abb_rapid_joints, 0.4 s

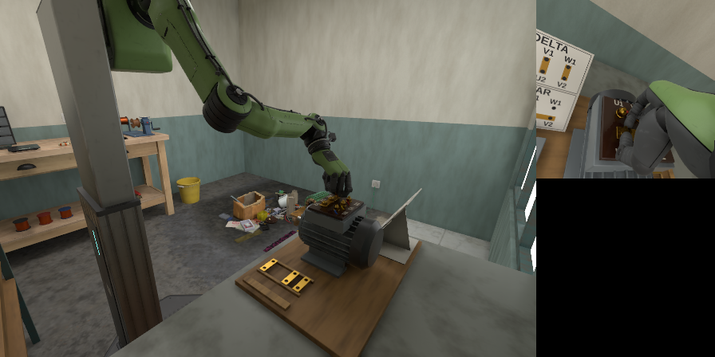R joints -3 39 83 -93 109, 334 -543 188, -1 -7 -100, -35 -93 7, 1, tips 17 35 105, 19 58 107, 7 44 63, -10 42 56. Torso joints 944. Base. Camera -271 -861 469, 68 66 -32, 70 -72 -1
MoveAbsJ [-3.3,39.1,82.7,-92.6,108.6], vmax, fine, tool0;
g_MoveTo 1.4;
Set_thumb [16.9,34.9,105.0];
Set_index [18.9,58.1,107.5];
Set_middle [6.5,44.5,63.1];
Set_ring [-9.9,42.4,55.8];
Set_torso [943.5];
Set_base [0.0,0.0,0.0];

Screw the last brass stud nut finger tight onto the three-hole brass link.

MoveAbsJ [10.7,35.1,66.5,-105.8,131.4], vmax, fine, tool0;
g_MoveTo 0.0;
Set_thumb [18.8,38.5,103.6];
Set_index [19.6,52.4,104.5];
Set_middle [6.6,44.6,63.0];
Set_ring [-9.9,42.5,55.6];
